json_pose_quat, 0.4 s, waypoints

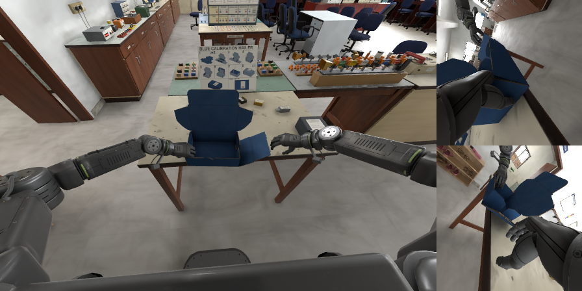R 519 -308 69, 23 15 -96, 43 87 24, 42, tips 13 11 105, 18 67 106, 4 66 105, -10 67 102, -23 69 92. L 546 116 24, 38 -6 -92, 2 100 -5, 7, tips 11 -41 104, 18 -60 104, 3 -59 105, -11 -61 102, -23 -74 92. Base. Head -4 50. Camera 129 -6 592, 64 -4 -77, -7 -100 0
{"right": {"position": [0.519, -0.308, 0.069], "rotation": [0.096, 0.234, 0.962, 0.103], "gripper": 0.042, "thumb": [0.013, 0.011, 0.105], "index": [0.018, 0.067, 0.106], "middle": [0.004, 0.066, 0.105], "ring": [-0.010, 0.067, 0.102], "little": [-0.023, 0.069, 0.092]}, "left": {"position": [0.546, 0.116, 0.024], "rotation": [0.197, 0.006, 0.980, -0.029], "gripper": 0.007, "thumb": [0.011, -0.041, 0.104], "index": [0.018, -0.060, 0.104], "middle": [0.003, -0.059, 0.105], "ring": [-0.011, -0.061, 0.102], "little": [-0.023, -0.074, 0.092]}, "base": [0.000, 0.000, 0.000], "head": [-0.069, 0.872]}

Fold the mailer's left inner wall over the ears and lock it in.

{"right": {"position": [0.519, -0.302, 0.072], "rotation": [0.095, 0.234, 0.962, 0.102], "thumb": [0.012, 0.011, 0.105], "little": [-0.023, 0.068, 0.092]}, "left": {"position": [0.546, 0.117, 0.019], "rotation": [0.197, 0.005, 0.980, -0.027], "gripper": 0.000, "thumb": [0.014, -0.048, 0.101], "middle": [0.004, -0.056, 0.105], "ring": [-0.010, -0.059, 0.101], "little": [-0.022, -0.075, 0.092]}, "base": [0.001, 0.000, 0.000]}
